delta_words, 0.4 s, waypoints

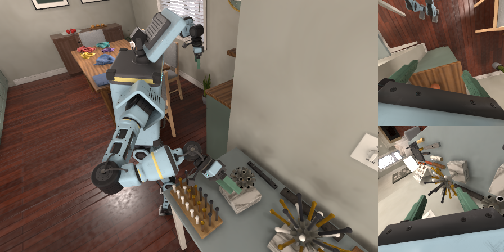R 125 643 395, 71 48 -51, -19 83 52, 73. L 29 525 1298, 0 100 0, -8 0 100, 110. Base. Camera 1742, -4 64 77, 100 6 0

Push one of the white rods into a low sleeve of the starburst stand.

R left 29 away 3 tipaway 15 ccw 2 tipleft 5 close 49 L right 0 B500500500
